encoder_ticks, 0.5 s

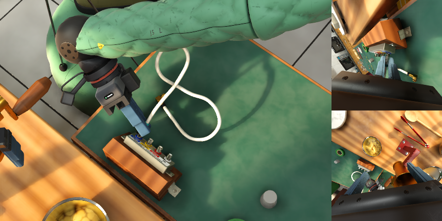R joints 100 33 -69 95 102 -116 66, 759 -120 1107, 0 0 -100, 0 -100 0, 110. L joints 112 26 -117 134 63 -103 24, 613 96 818, 60 45 -66, -75 4 -66, 10. Torso joints 452. Camera 1021 157 1812, -40 -1 -92, 8 100 -5
3191,2429,1265,3129,3204,733,2796,110,3326,2344,713,3574,2764,871,2322,10,452

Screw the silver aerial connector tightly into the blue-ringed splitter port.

3190,2428,1264,3127,3203,733,2794,110,3292,2393,792,3511,2938,916,2363,25,452
